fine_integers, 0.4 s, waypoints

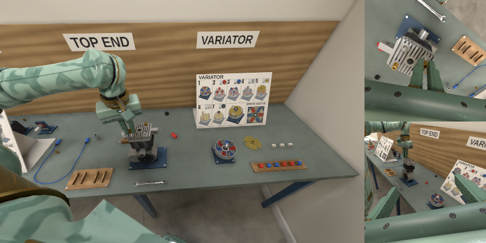R 353 -235 352, 25 96 -12, 91 -19 36, 110. L 336 325 234, 3 4 -100, -76 65 1, 9. Base. Camera 145 35 563, 65 30 -70, 43 -90 0
35327,-23484,35228,-13134,-14837,-15657,11000,33559,32520,23419,-13017,28133,432,919,0,0,0

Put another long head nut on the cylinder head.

35310,-23480,35234,-13133,-14838,-15659,11000,33590,32505,22498,-13018,28119,422,40,13,1,-1
